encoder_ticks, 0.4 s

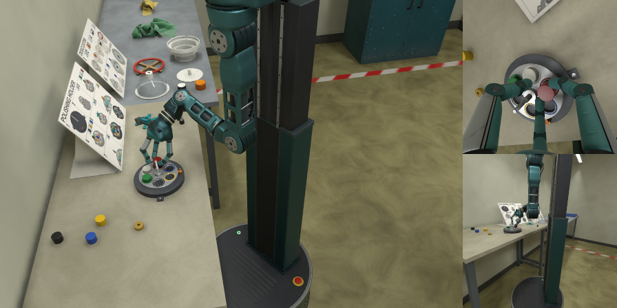R joints 85 -8 113 61 -89 107, 254 -258 67, 38 -3 -93, -92 7 -38, 33, tips 0 -24 152, 22 13 153, -22 13 153. Torso joints 779. Base. Camera 761 757 1018, -50 -57 -65, -73 68 -4
3014,1952,3337,2739,1040,3271,33,0,-24,152,22,13,153,-22,13,153,779,0,0,2048

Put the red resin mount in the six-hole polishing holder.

3012,1947,3332,2735,1049,3257,18,0,-24,152,15,9,151,-17,9,150,779,0,0,2048
